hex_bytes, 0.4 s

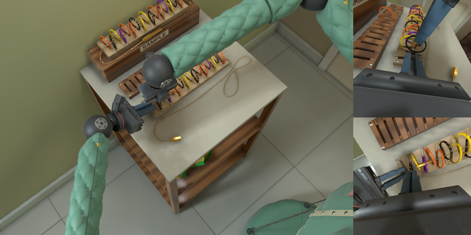R -86 937 506, -9 98 15, 87 0 50, 3. L -115 980 492, 70 43 57, 63 0 -78, 9. Camera 1017, -2 91 42, 100 2 0

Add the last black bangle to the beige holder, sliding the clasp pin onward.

7EC7F88148008007FFFF380080B7F08018007FFE9E
